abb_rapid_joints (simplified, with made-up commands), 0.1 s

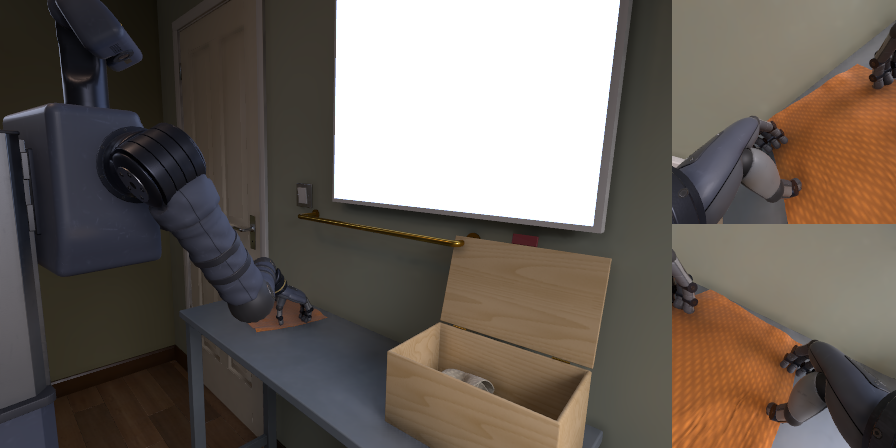R joints 32 -2 -52 67 -11 -68 75, 591 27 17, 8 12 -99, 95 -31 4, 56, tips 15 11 124, 21 82 125, 4 82 126, -13 83 122, -27 85 110. L joints 62 35 -97 60 79 -19 15, 650 216 17, -1 -14 -99, -95 31 -4, 56, tips 15 -11 124, 21 -83 125, 4 -83 125, -13 -83 122, -28 -85 110. Torso joints 799. Camera -224 -815 506, 77 63 -15, 63 -77 1
T_ROB_R: MoveAbsJ [32.1,-1.5,-51.8,66.7,-10.6,-67.6,74.8], v10, fine, tool0;
T_ROB_R: g_MoveTo 56.5;
T_ROB_R: Set_thumb [15.0,10.7,124.3];
T_ROB_R: Set_index [21.2,82.3,125.3];
T_ROB_R: Set_middle [3.9,82.1,125.5];
T_ROB_R: Set_ring [-13.0,83.4,121.9];
T_ROB_R: Set_little [-27.3,85.4,109.6];
T_ROB_L: MoveAbsJ [62.4,35.4,-97.5,60.2,78.6,-19.0,15.3], v10, fine, tool0;
T_ROB_L: g_MoveTo 56.5;
T_ROB_L: Set_thumb [15.0,-11.2,124.1];
T_ROB_L: Set_index [21.3,-82.6,125.3];
T_ROB_L: Set_middle [4.1,-82.7,125.0];
T_ROB_L: Set_ring [-12.9,-83.0,121.6];
T_ROB_L: Set_little [-28.0,-85.4,109.5];
Set_torso [799.0];

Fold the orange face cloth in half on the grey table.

T_ROB_R: MoveAbsJ [32.1,-1.7,-51.9,66.1,-10.6,-67.2,74.9], v30, fine, tool0;
T_ROB_R: g_MoveTo 56.1;
T_ROB_R: Set_thumb [15.1,11.0,124.4];
T_ROB_R: Set_index [21.1,81.7,125.3];
T_ROB_R: Set_middle [3.9,82.2,124.5];
T_ROB_R: Set_ring [-13.0,80.4,121.9];
T_ROB_R: Set_little [-27.3,82.4,109.6];
T_ROB_L: MoveAbsJ [62.2,35.2,-97.4,59.7,79.2,-18.9,14.6], v20, fine, tool0;
T_ROB_L: g_MoveTo 56.7;
T_ROB_L: Set_thumb [15.0,-12.2,124.1];
T_ROB_L: Set_index [21.2,-82.8,125.3];
T_ROB_L: Set_middle [4.2,-82.2,125.0];
T_ROB_L: Set_ring [-12.9,-80.0,121.6];
T_ROB_L: Set_little [-27.0,-82.5,109.5];
